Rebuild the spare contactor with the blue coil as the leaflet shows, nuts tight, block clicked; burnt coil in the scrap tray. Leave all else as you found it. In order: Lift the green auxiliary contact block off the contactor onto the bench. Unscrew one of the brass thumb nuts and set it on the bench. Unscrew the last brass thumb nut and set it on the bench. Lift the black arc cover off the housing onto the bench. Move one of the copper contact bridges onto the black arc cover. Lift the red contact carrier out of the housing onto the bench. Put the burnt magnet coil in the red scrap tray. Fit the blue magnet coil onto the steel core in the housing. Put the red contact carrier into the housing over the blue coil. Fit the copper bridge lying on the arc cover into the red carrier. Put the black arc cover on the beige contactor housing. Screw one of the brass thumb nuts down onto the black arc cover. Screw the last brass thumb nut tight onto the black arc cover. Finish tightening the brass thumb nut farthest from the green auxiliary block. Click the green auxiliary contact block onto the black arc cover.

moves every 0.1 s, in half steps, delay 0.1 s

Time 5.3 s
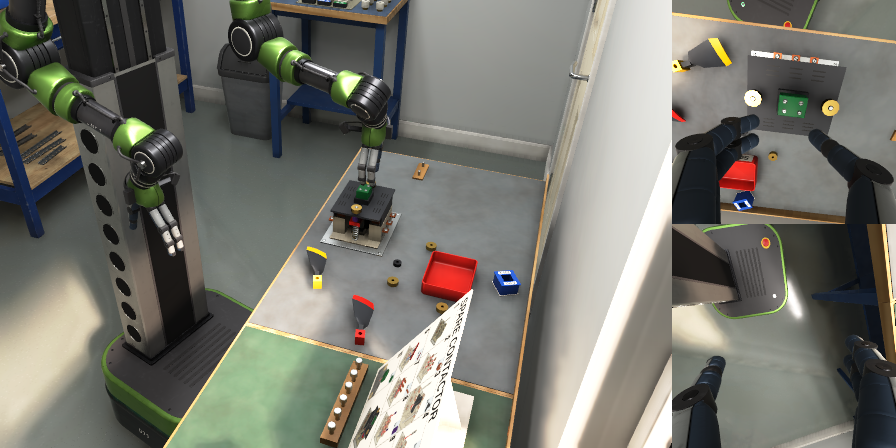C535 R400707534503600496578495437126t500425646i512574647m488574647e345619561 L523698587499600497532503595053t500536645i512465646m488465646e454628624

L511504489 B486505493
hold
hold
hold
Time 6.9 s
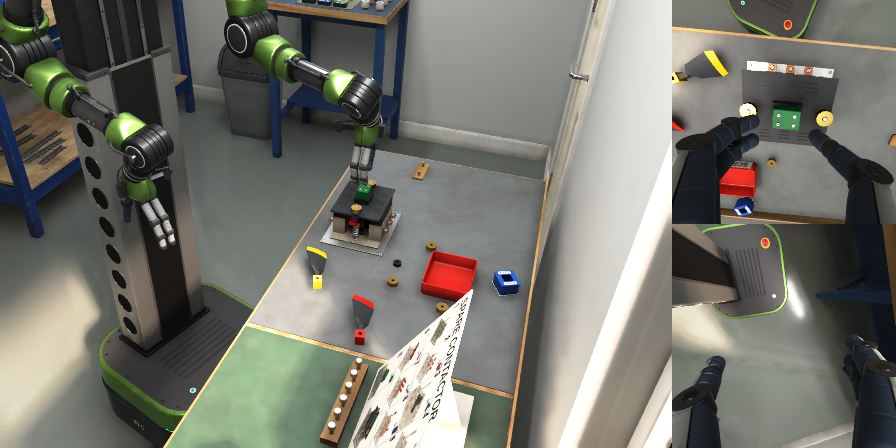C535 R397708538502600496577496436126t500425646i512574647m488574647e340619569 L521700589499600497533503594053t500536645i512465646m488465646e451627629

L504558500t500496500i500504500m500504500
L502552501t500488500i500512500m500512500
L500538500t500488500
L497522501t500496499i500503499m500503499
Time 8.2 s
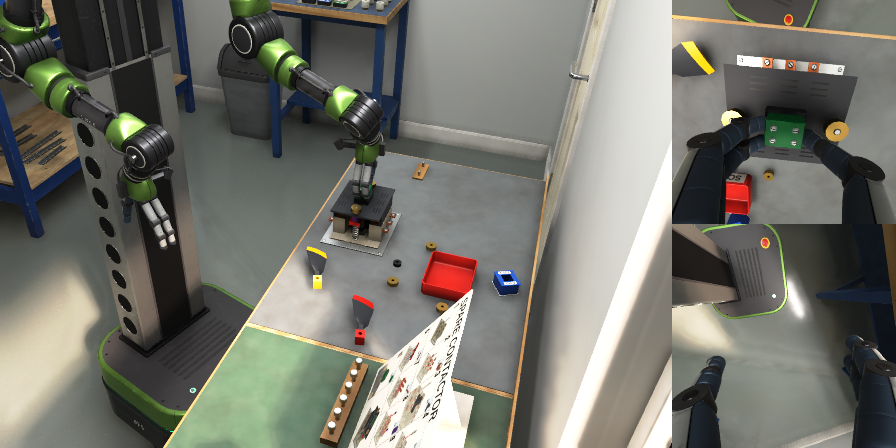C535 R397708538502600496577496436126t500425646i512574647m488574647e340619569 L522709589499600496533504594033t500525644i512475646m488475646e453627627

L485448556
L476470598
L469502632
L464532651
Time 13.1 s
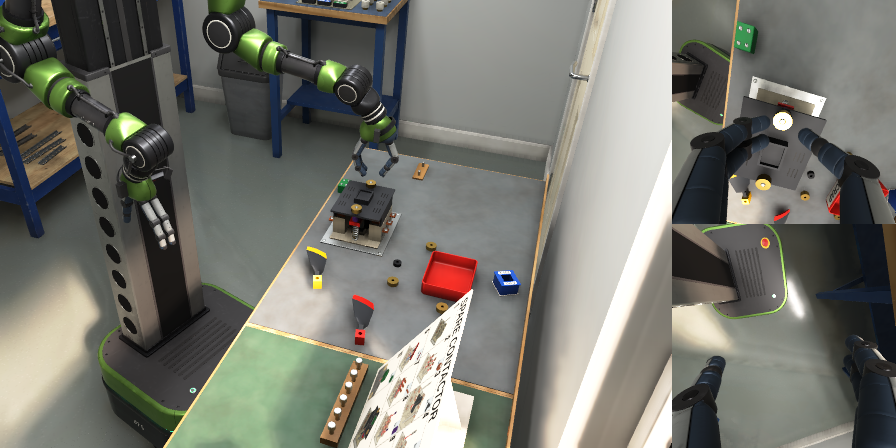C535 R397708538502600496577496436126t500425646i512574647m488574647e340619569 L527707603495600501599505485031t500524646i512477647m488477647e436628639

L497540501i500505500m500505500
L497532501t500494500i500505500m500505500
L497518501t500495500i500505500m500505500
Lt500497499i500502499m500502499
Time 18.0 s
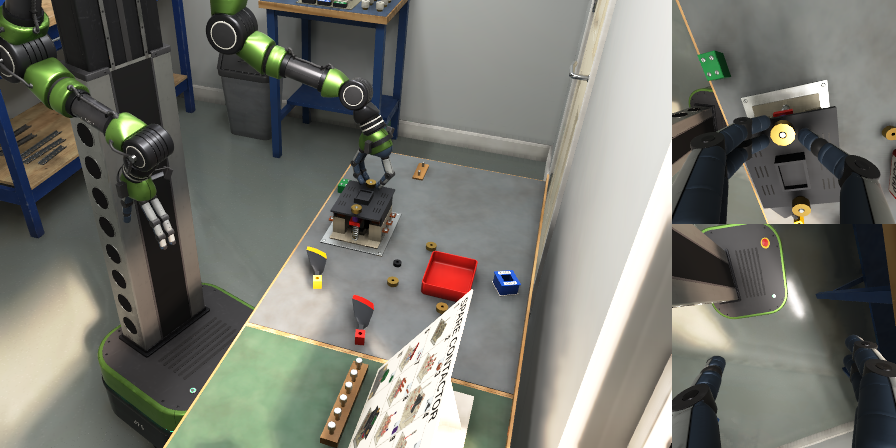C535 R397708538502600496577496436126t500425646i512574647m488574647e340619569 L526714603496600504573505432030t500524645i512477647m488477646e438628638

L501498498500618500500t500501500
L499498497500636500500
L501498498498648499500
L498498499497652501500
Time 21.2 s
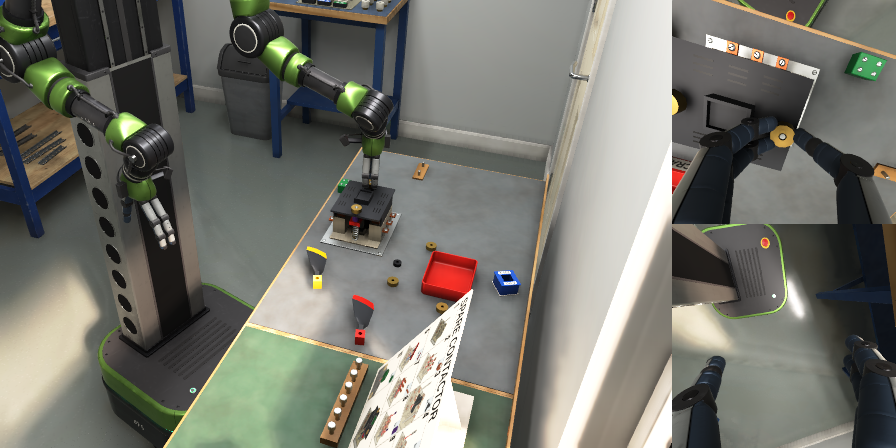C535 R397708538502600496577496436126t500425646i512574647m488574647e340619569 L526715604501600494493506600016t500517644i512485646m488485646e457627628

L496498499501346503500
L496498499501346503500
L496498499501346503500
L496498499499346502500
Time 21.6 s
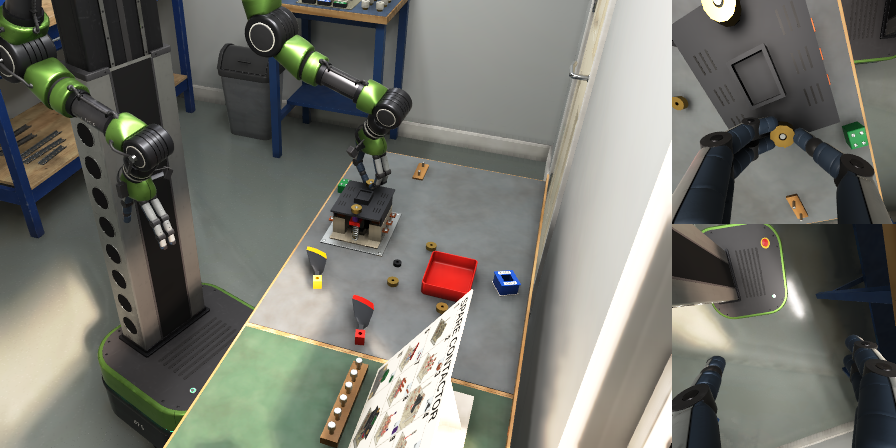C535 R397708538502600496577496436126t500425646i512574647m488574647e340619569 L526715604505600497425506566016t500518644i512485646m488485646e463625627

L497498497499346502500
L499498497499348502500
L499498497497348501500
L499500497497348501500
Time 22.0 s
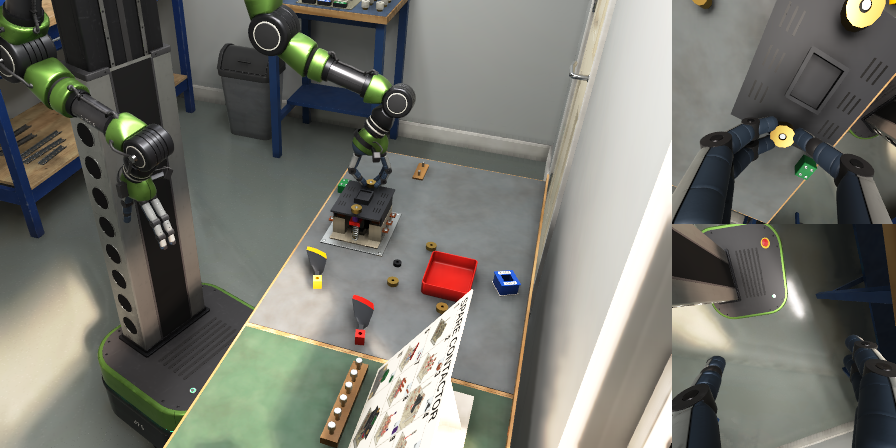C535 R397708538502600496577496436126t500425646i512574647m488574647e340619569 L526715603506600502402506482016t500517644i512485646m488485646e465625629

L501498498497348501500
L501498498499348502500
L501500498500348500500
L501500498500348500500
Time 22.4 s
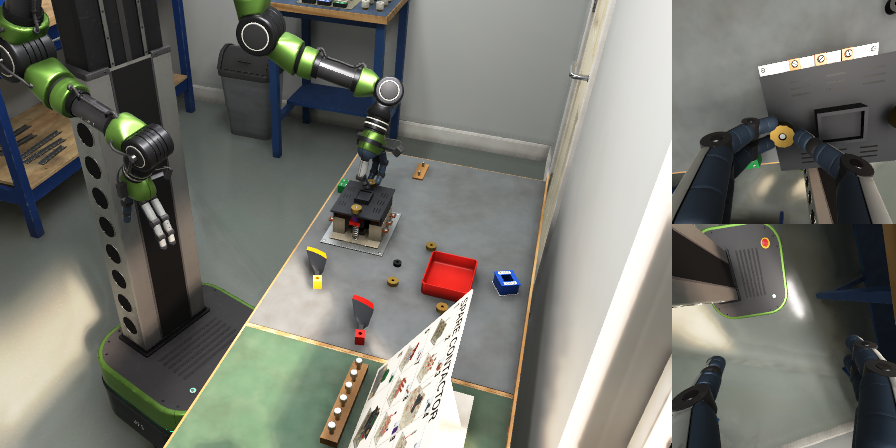C535 R397708538502600496577496436126t500425646i512574647m488574647e340619569 L526715603501600506463506407016t500517644i512485646m488484646e453627634

L502500501499348497500
L502500501499350497500
L502500501499364497500
L502500501499378497500
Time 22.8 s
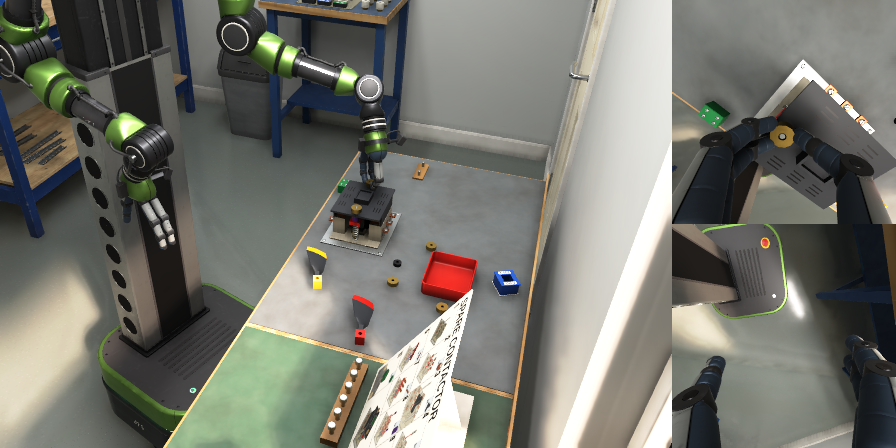C535 R397708538502600496577496436126t500425646i512574647m488574647e340619569 L527715603497600505547506412016t500517644i512485646m488484646e442628637

L500498500499398497500t500490496i500508497m500507497
L500496500499432497500t500497499i500502499m500502499
L500494500t500501500i500499500m500499500
L500496500498488499500t500502500i500498500m500498500
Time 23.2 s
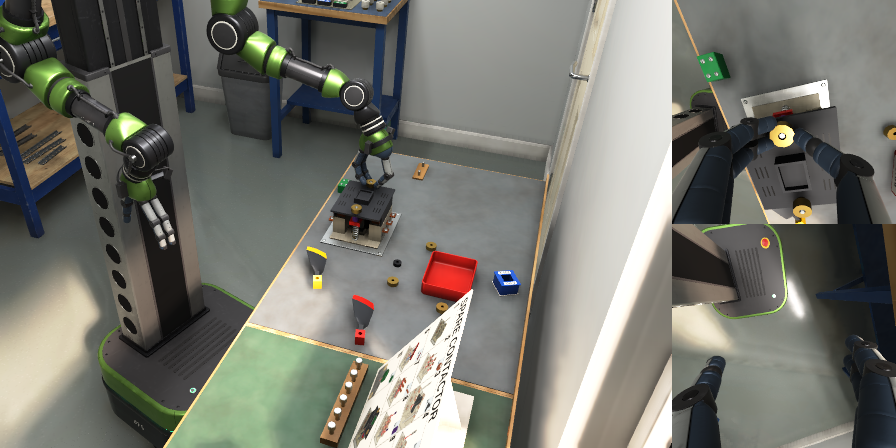C535 R397708538502600496577496436126t500425646i512574647m488574647e340619569 L527715603496600503581505441017t500518644i512483646m488483646e439628638

L498496499t500503500i500497500m500497500
Lt500504500i500497500m500497500
L497498501t500502500i500497500m500497500
Lm500498500
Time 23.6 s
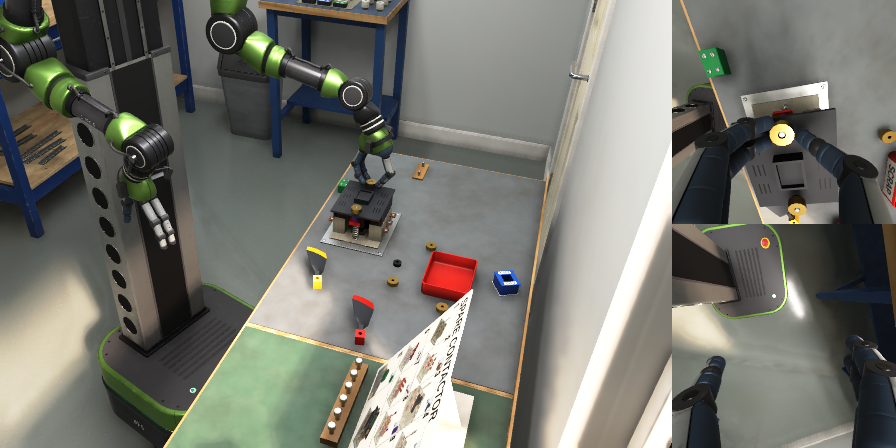C535 R397708538502600496577496436126t500425646i512574647m488574647e340619569 L527714603496600502582505443025t500522644i512480646m488480646e438628638

Lt500501500i500498500m500498500
L498500499500522500500t500502501i500498500m500498500
L496500499500556500500i500498500
L496498499500588500500t500502501
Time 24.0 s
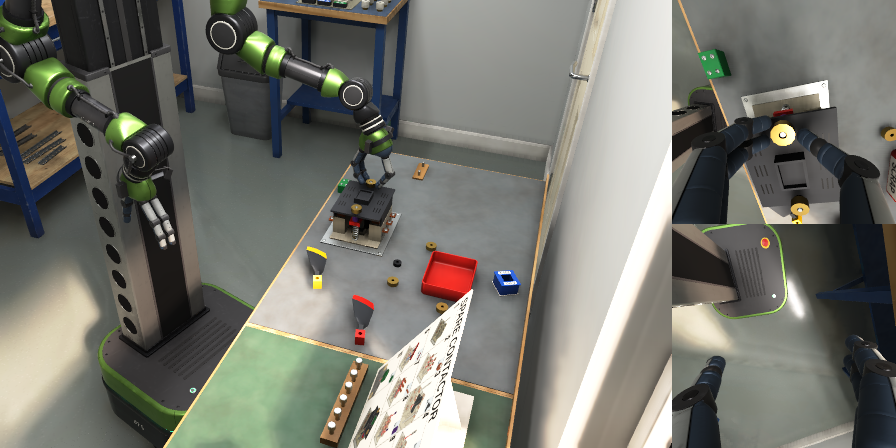C535 R397708538502600496577496436126t500425646i512574647m488574647e340619569 L527714603496600503579505438028t500523645i512478646m488478646e438628638

L498498499500614500500
L498498499500634500500m500499500
L499498497498646499500
L499498497498652499500
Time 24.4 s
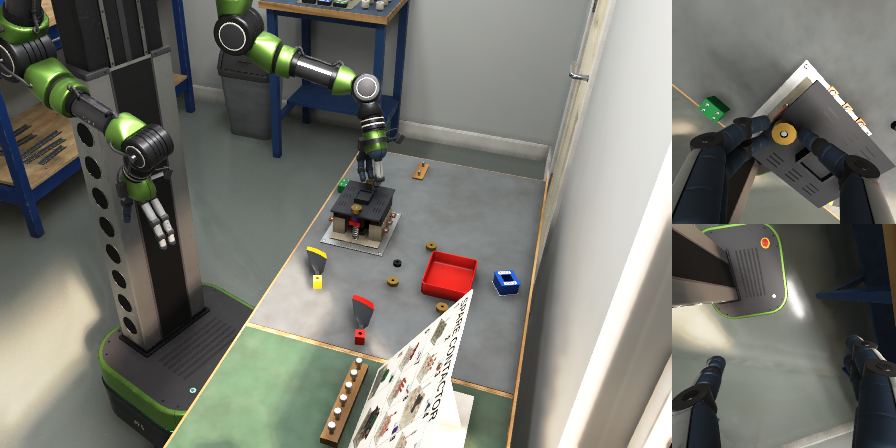C535 R397708538502600496577496436126t500425646i512574647m488574647e340619569 L526714603499600506513506401031t500524646i512477646m488476646e445628636

L498498499498652499500
L497498501499652502500
L497498501501652503500
L497498501501652503500
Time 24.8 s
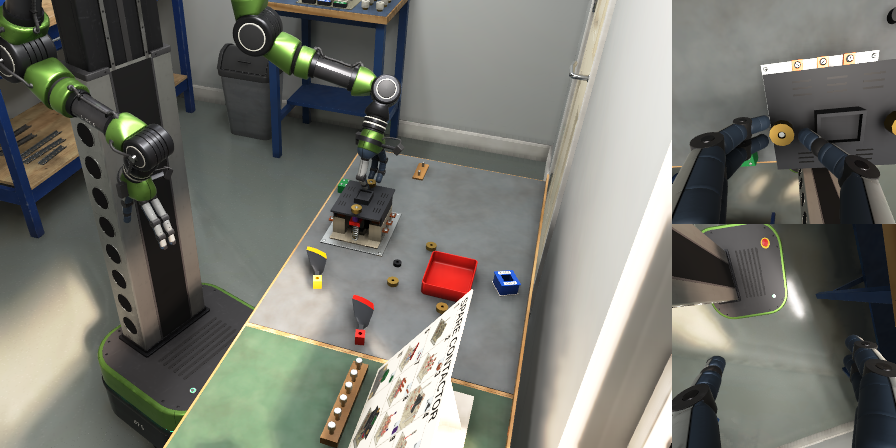C535 R397708538502600496577496436126t500425646i512574647m488574647e340619569 L526714603504600504431506428031t500524646i512477646m488476646e457627633

L497498503501652503500
L497498503501652503500
L499498504502652501500
L499498502502652501500
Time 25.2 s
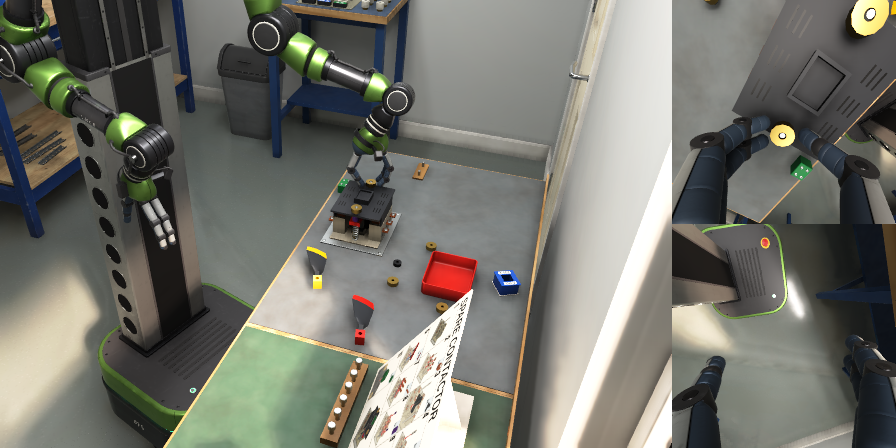C535 R397708538502600496577496436126t500425646i512574647m488574647e340619569 L526714603505600500400505498031t500524646i512477646m488476646e464625630

L497498501502652501500
L497498501501652503500
L497498503502652501500
L499498504502652501500t500499500i500501500m500502500
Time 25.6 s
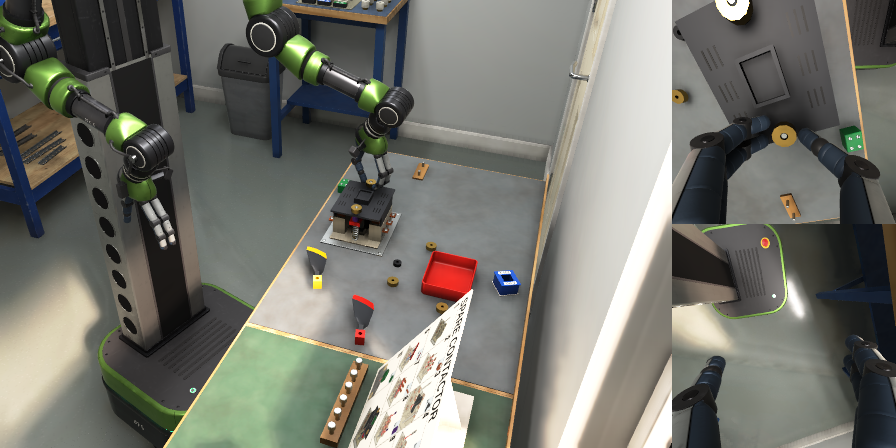C535 R397708538502600496577496436126t500425646i512574647m488574647e340619569 L526714603503600495445505583031t500524646i512477646m488476646e462625627

L499500504500652500500t500496499i500503500
L499500502500652500500t500499500i500501500m500501500
L499502502500652500500
L500502500501652498500t500498500i500502500m500502500
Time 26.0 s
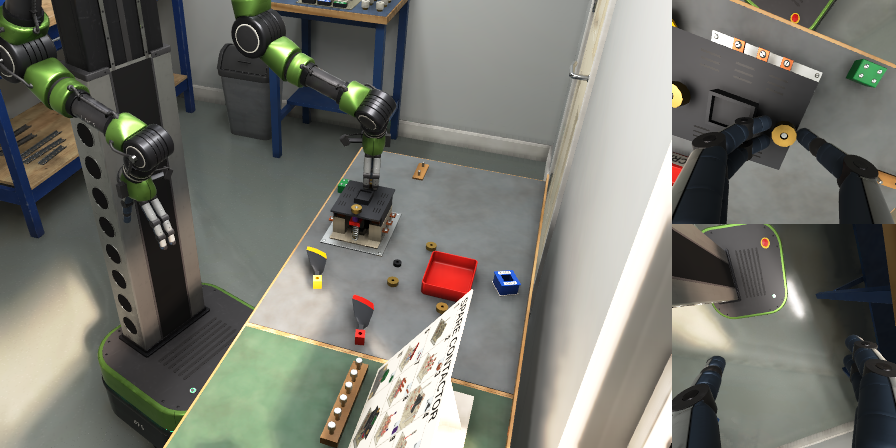C535 R397708538502600496577496436126t500425646i512574647m488574647e340619569 L526714604498600494519506598027t500522645i512478646m488478646e455627629

L500502500501652498500t500495500i500505500m500504500
L500500500501648498500
L502498501499612497500t500501500i500505500m500504500
L502498501500560496500t500501500m500504500
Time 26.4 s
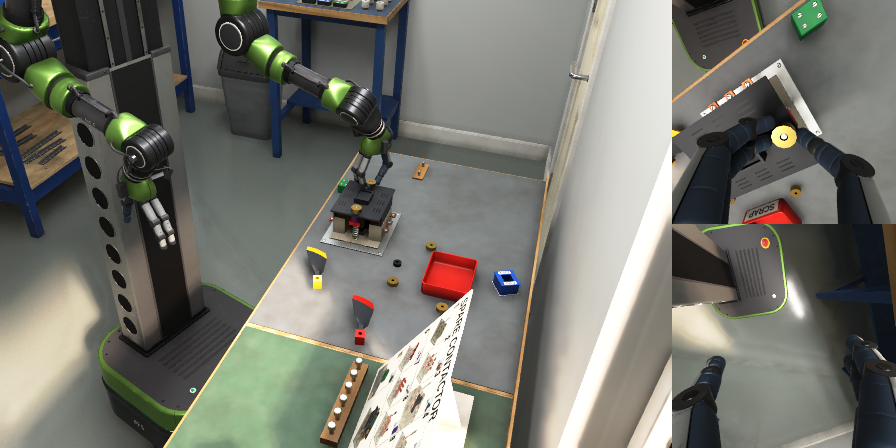C535 R397708538502600496577496436126t500425646i512574647m488574647e340619569 L527715604494600499591506541022t500521646i512483646m488481646e443628636

L500500500499484497500t500496499m500501500
L497500501498416499500t500490497i500505498m500504498
L497500501498372499500t500486495i500508497m500507497
L497500503500352500500t500487495i500508497m500508497
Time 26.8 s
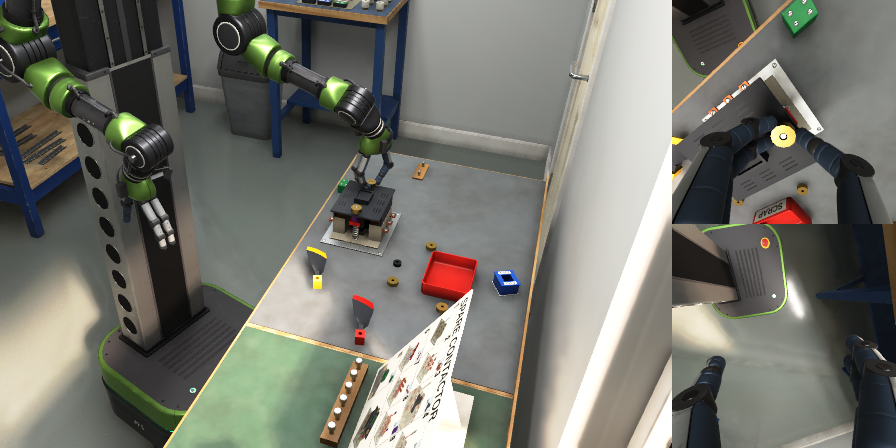C535 R397708538502600496577496436126t500425646i512574647m488574647e340619569 L527715604496600497582505557018t500519645i512485646m488483646e443628636

L495498502502348501500t500486495i500508497m500509497
L496498500502346501500t500485494i500510496m500511496
L496498500502346501500t500485494
L494498500501346503500
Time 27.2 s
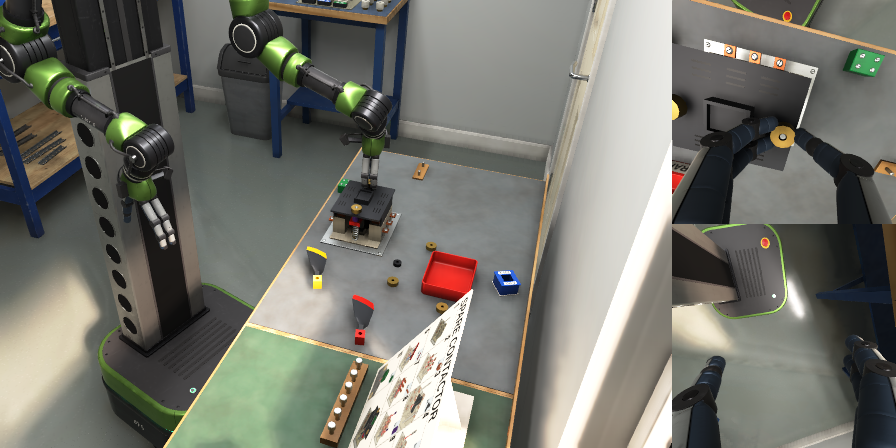C535 R397708538502600496577496436126t500425646i512574647m488574647e340619569 L526715604500600494508506599016t500518645i512485646m488483646e453627630

L494498500499346502500
L494498498499348502500
L494498498499348502500
L496498499499348502500
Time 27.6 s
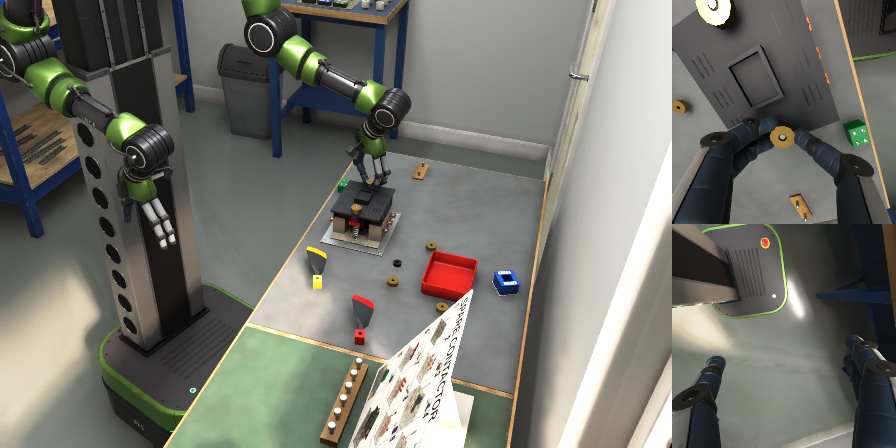C535 R397708538502600496577496436126t500425646i512574647m488574647e340619569 L526715604505600496427506568016t500518644i512485646m488483646e463625627

L497498497499348502500
L497498497499348502500
L497498497499348502500
L497498497497348501500
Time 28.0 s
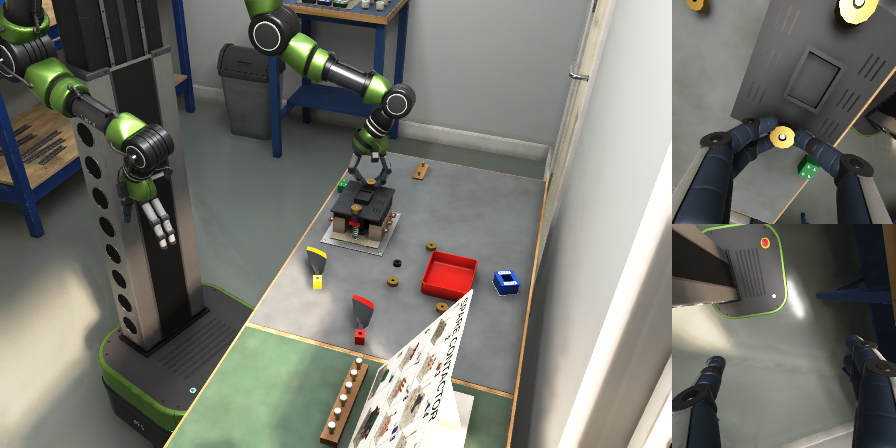C535 R397708538502600496577496436126t500425646i512574647m488574647e340619569 L526715603506600502403506475016t500517644i512485646m488483646e464625630

L499498497497348501500
L499498497498348499500
L499498497498348499500
L501498498498348499500
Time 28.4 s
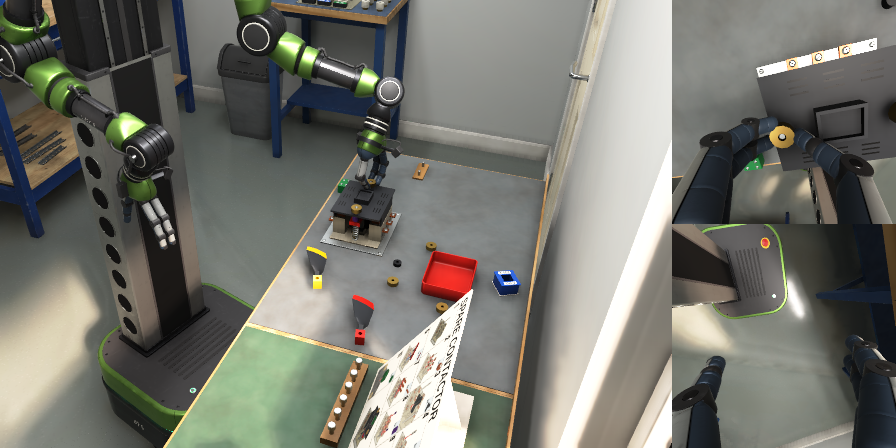C535 R397708538502600496577496436126t500425646i512574647m488574647e340619569 L526715603502600505459506409016t500517644i512485646m488483646e454627634

L500498500498348499500
L500498500498350499500
L500498500498360499500
L500498500499376497500
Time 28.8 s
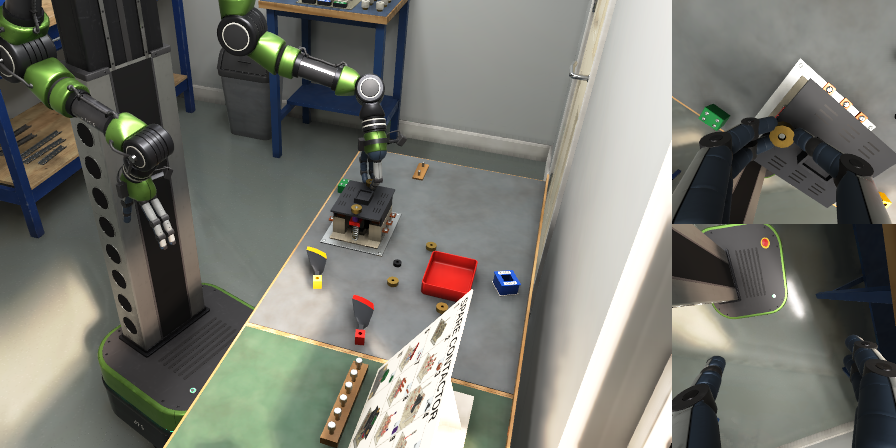C535 R397708538502600496577496436126t500425646i512574647m488574647e340619569 L527715603497600505534506406016t500517644i512485646m488483646e445628636

L499498502501392498500t500489496i500509497m500510497
L497496501501426498500t500496499i500503499m500504499
L497494501501460498500t500501500i500499500m500499500
Lt500502500i500498500m500498500
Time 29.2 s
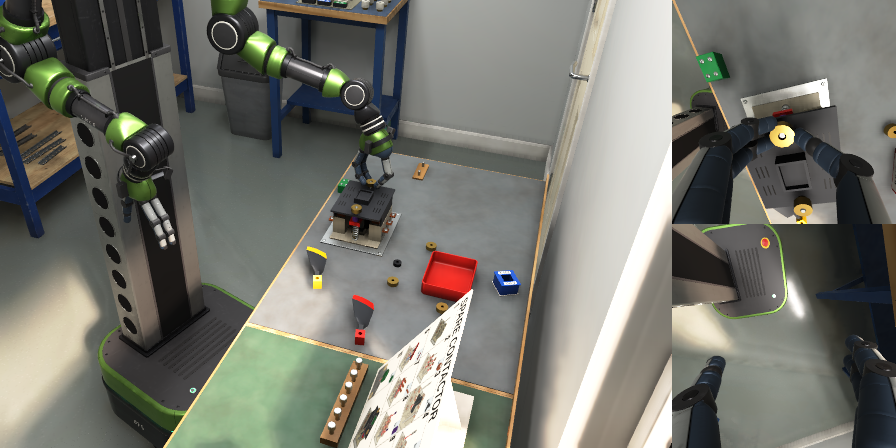C535 R397708538502600496577496436126t500425646i512574647m488574647e340619569 L527715603495600502580505441018t500518645i512484646m488483646e438628638

L498496499t500502500i500497500m500497500
Lt500503500i500497500m500496500
Lm500497500
hold
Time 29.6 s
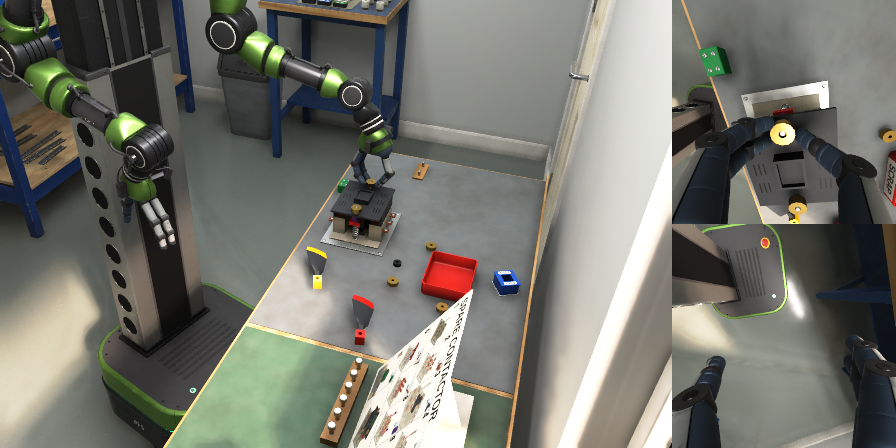C535 R397708538502600496577496436126t500425646i512574647m488574647e340619569 L527714603496600503582505443024t500521645i512480646m488479646e438628638

Lt500501500i500497500m500499500
L499500502500516500500t500502500i500497500m500499500
L497500501500550500500m500499500
L497498501500582500500m500499500
L498498499500610500500i500499500
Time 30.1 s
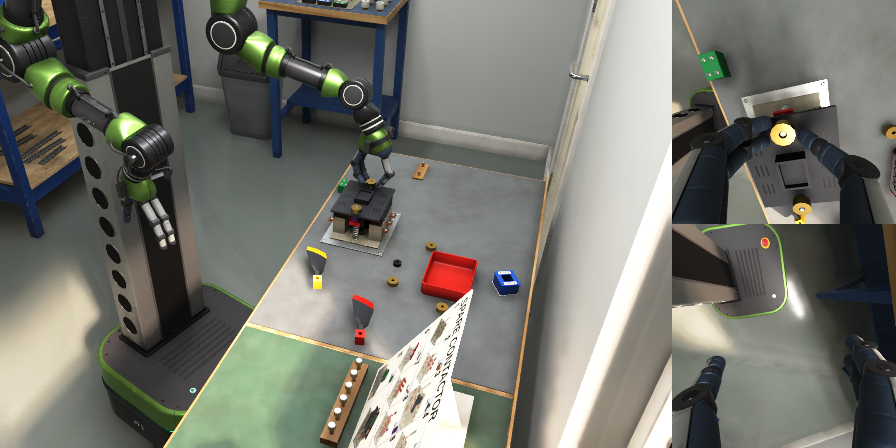C535 R397708538502600496577496436126t500425646i512574647m488574647e340619569 L526714603496600503577505436029t500524645i512477646m488478646e438628638

L498498499500630500500
L498500499498644499500
L499498497498650499500
L501498498497652501500
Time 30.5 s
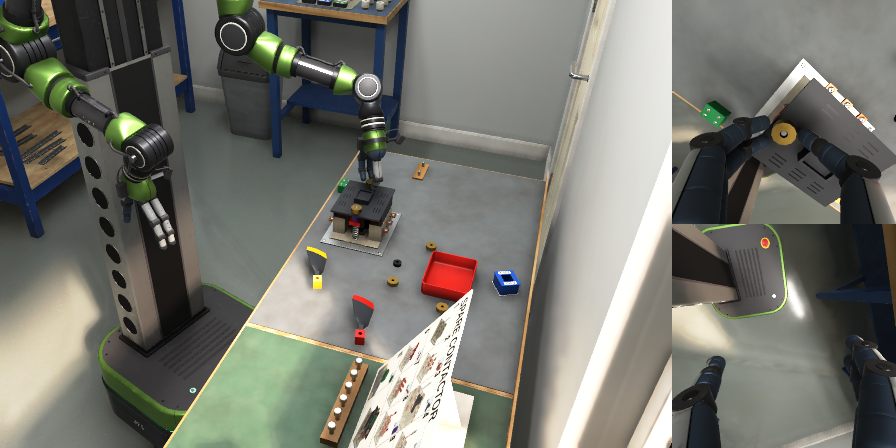C535 R397708538502600496577496436126t500425646i512574647m488574647e340619569 L526714603499600506517506402030t500524645i512477646m488477646e445628636

L498498499499652502500
L497498501499652502500
L497498503501652503500
L497498503501652503500
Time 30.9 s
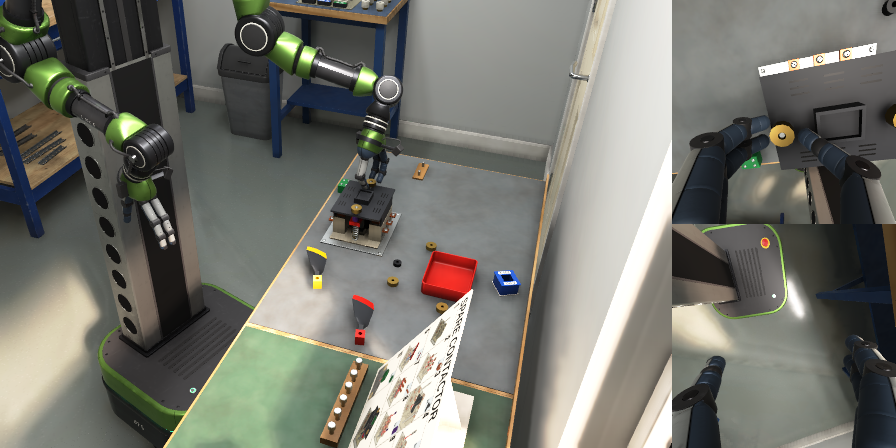C535 R397708538502600496577496436126t500425646i512574647m488574647e340619569 L526714603504600504434506425030t500524645i512476646m488477646e457627633

L497498503502652501500
L497498501502652501500
L497498501502652501500
L497498501501652503500
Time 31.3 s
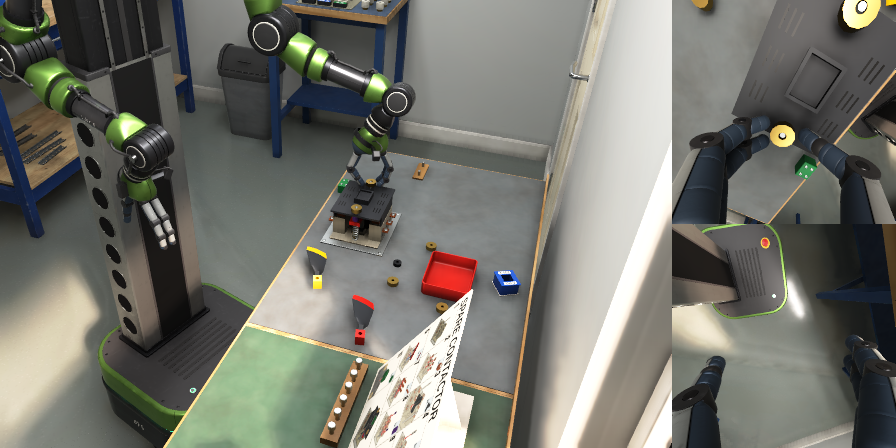C535 R397708538502600496577496436126t500425646i512574647m488574647e340619569 L526714604506600500400506505030t500524645i512476646m488477646e465625629

L497498503501652503500
L499498504502652501500
L499498504502652501500
L499498502502652501500t500499500i500501500m500501500
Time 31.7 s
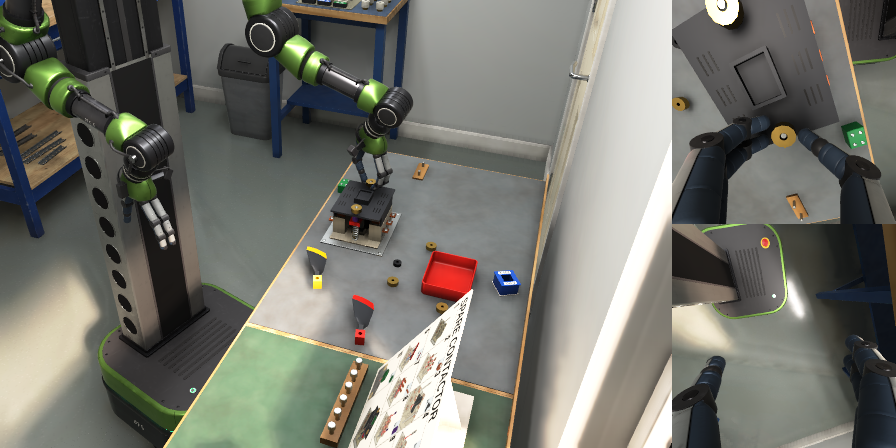C535 R397708538502600496577496436126t500425646i512574647m488574647e340619569 L526714604503600495441505581030t500524645i512476646m488477646e463625627

L499500502500652500500t500493498i500506499m500505499
L499502502501652498500t500497500i500502500m500502500
L499502502501652498500t500492498i500507499m500506499
L500500500501652498500t500490497i500507498m500507498
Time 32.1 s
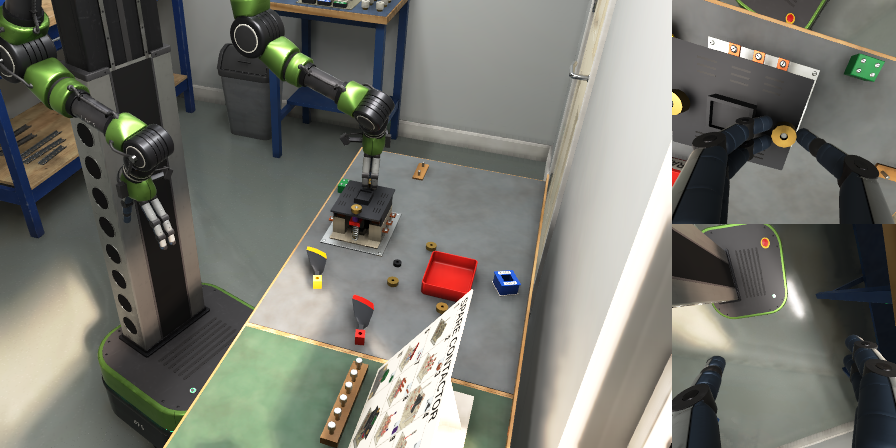C535 R397708538502600496577496436126t500425646i512574647m488574647e340619569 L526715604498600495537506593024t500521644i512480646m488480646e450628632

L501500498501652498500t500488495i500509497m500509497
L503498499499620497500t500488495i500507497m500508497
L501498498499572497500t500486495i500508498m500510497
L498498499499498497500
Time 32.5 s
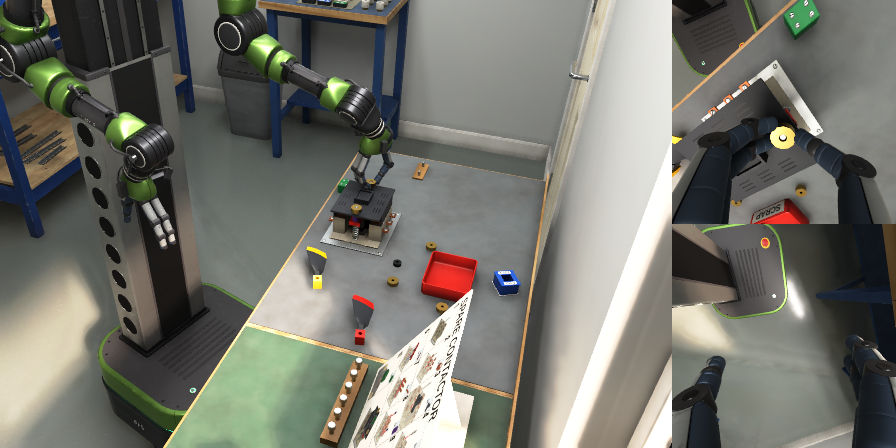C535 R397708538502600496577496436126t500425646i512574647m488574647e340619569 L527715604495600499590505543017t500518643i512485644m488483645e443628636

L498498499498428499500m500511497
L497498501498378499500
L497498501500354500500
L496498500500346500500
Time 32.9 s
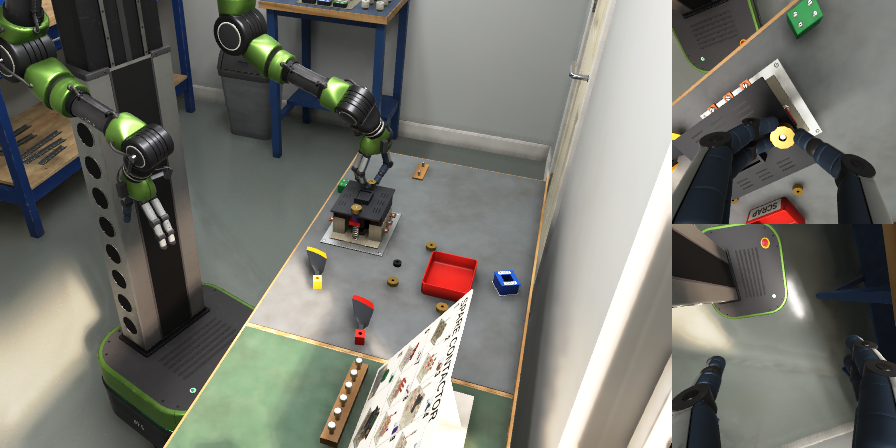C535 R397708538502600496577496436126t500425646i512574647m488574647e340619569 L527715604496600496572506569016t500518644i512486645m488483645e447628634

L496498500502344501500
L496498500502344501500
L496498499502344501500
L496498499501346503500
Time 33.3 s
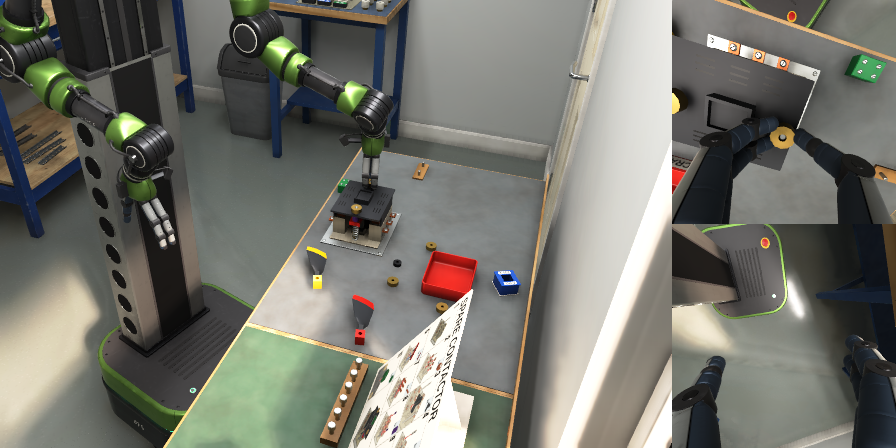C535 R397708538502600496577496436126t500425646i512574647m488574647e340619569 L526715604500600494502506600016t500518644i512486645m488483645e455627629

L496498499501346503500
L496498499501346503500
L496498499501344503500
L496500499499344502500
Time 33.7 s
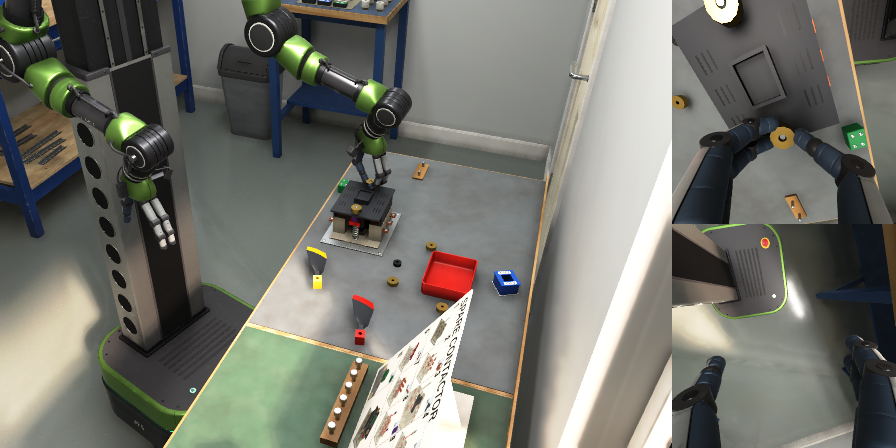C535 R397708538502600496577496436126t500425646i512574647m488574647e340619569 L526715604505600496424506565016t500518644i512486645m488483645e464625627

L496500499499344504500
L496500499499346502500
L498498499499348502500
L498500499497348501500
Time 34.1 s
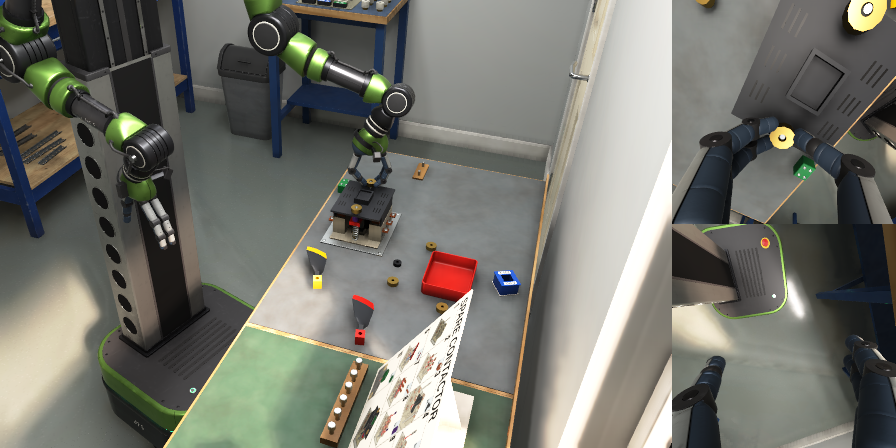C535 R397708538502600496577496436126t500425646i512574647m488574647e340619569 L526715603506600502402506480016t500517644i512486645m488483646e464625630

L498500499497348501500
L498500499497346501500
L498500499498346499500
L498500499498348499500
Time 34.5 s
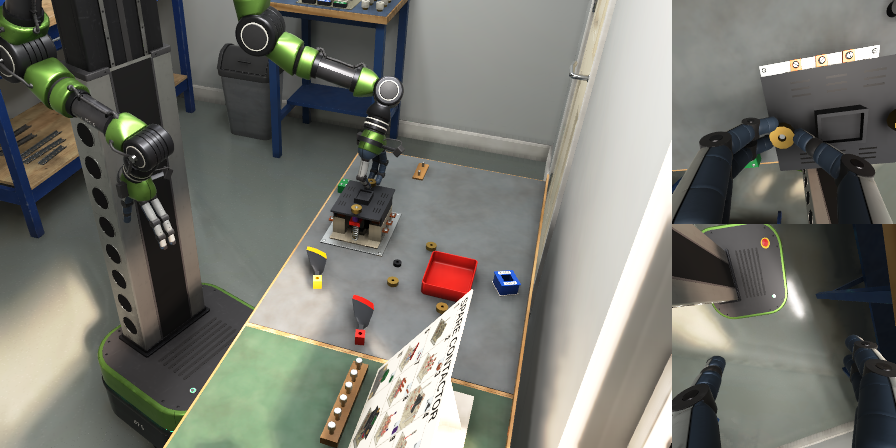C535 R397708538502600496577496436126t500425646i512574647m488574647e340619569 L526715603502600506465506407016t500517643i512485645m488483646e451628635

L497500501499348497500
L497500501499358497500
L497500501499372497500
L497500501499386497500t500489496i500507497m500510496
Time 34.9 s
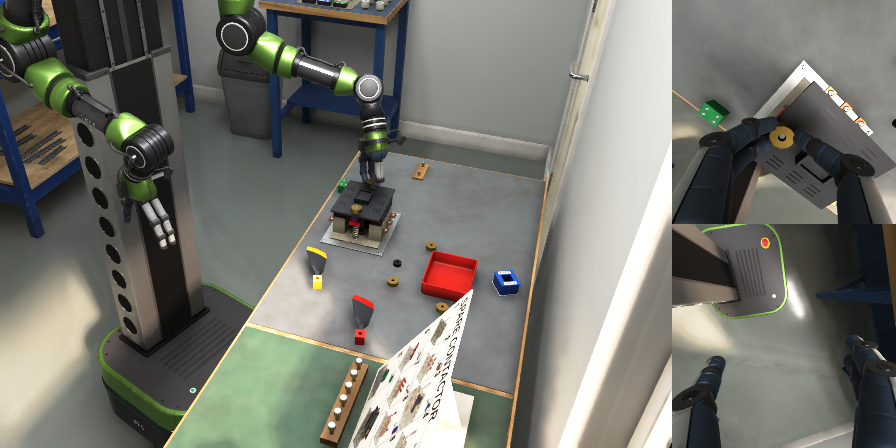C535 R397708538502600496577496436126t500425646i512574647m488574647e340619569 L527715603497600505549506413016t500517643i512485645m488483646e441628637

L497498501499418497500t500495499i500503499m500504499
L496496499499454497500t500501500i500499500m500499500
L496496499t500502500i500498500m500498500
L496496499t500502500i500497500m500497500
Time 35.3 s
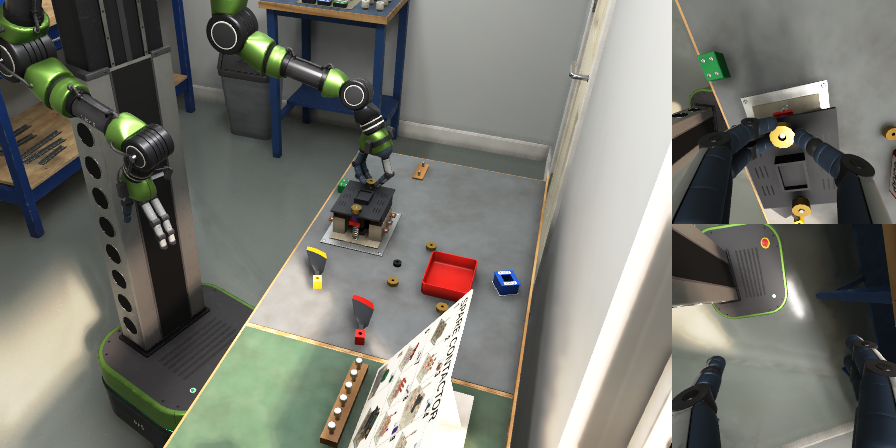C535 R397708538502600496577496436126t500425646i512574647m488574647e340619569 L527714603496600503581505442018t500518644i512485645m488482646e438628638

Lt500502500i500498500m500497500
hold
Li500499500
hold
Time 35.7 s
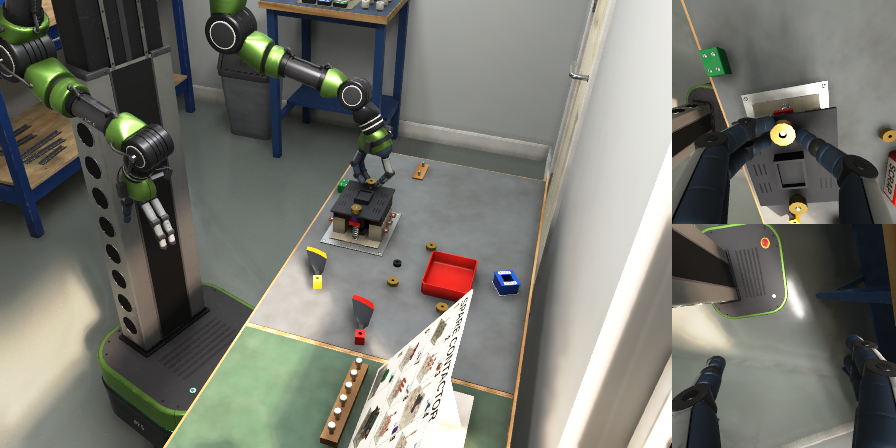C535 R397708538502600496577496436126t500425646i512574647m488574647e340619569 L526714603496600503582505443024t500521644i512481646m488479646e438628638

L499500502500510500500t500499500
L499500502500542500500
L499500502500576500500t500501500i500498500
L498498499500604500500t500501500m500499500
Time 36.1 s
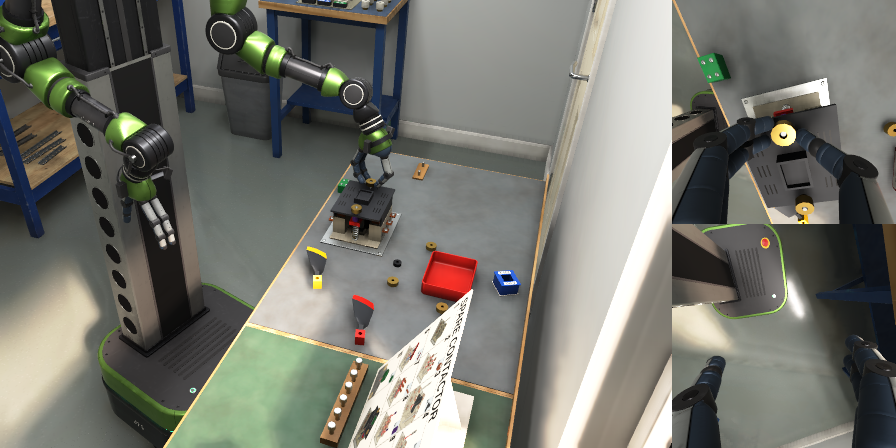C535 R397708538502600496577496436126t500425646i512574647m488574647e340619569 L526714603496600503574505433024t500521644i512481646m488479646e438628638

L498498499500626500500
L498498499500642500500
L499498497498650499500
L499498497497652501500t500501500i500499500
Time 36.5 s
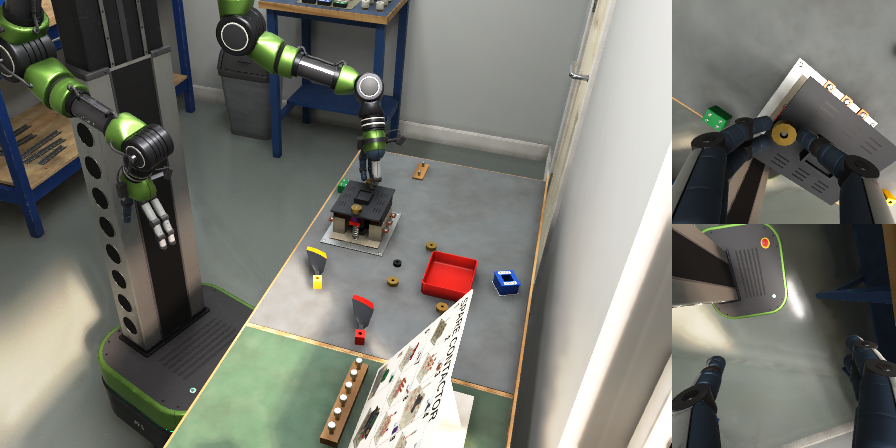C535 R397708538502600496577496436126t500425646i512574647m488574647e340619569 L526714603500600506499506400026t500522644i512479646m488478646e447628636

L498498499499652502500t500502501i500498501m500499501
L497498501499652502500
L497498503501652503500t500502501
L497498503501652503500i500499500
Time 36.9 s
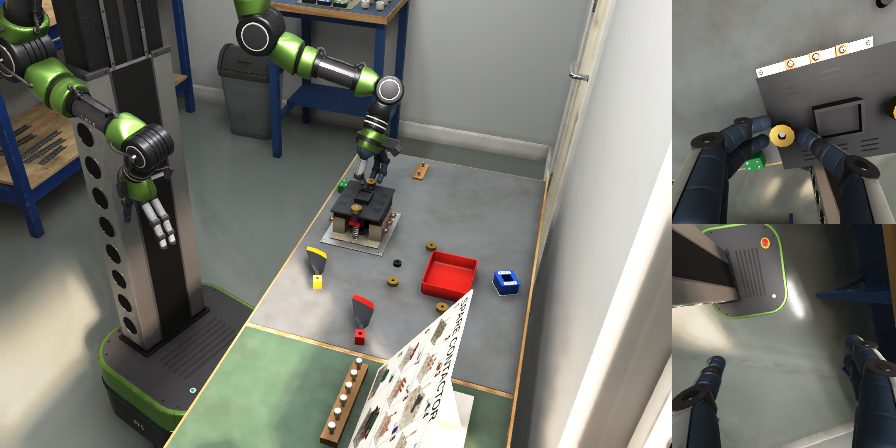C535 R397708538502600496577496436126t500425646i512574647m488574647e340619569 L526714603504600503429505430029t500524645i512477646m488477647e456627633

L499498504502652501500
L497498501502652501500
L497498501502652501500
L497498501501652503500
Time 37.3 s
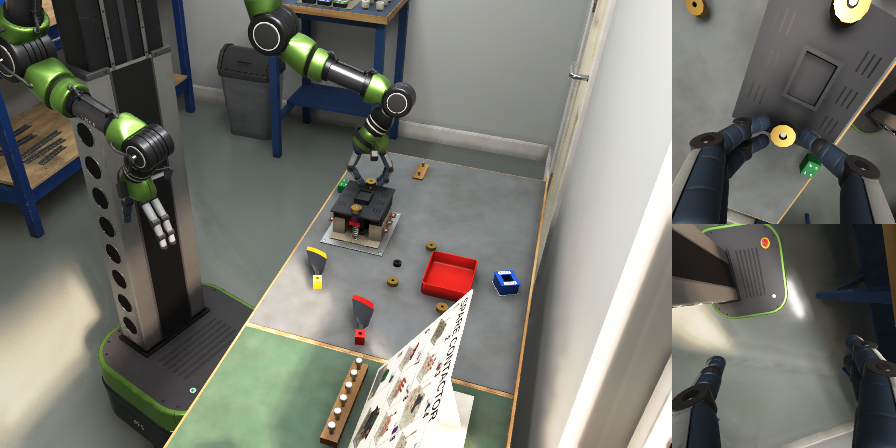C535 R397708538502600496577496436126t500425646i512574647m488574647e340619569 L526714604506600499403506523031t500524645i512477646m488477647e465625628

L499498502501652503500
L499498502502652501500
L499498504502652501500
L499498504502652501500t500498500i500501500m500502500
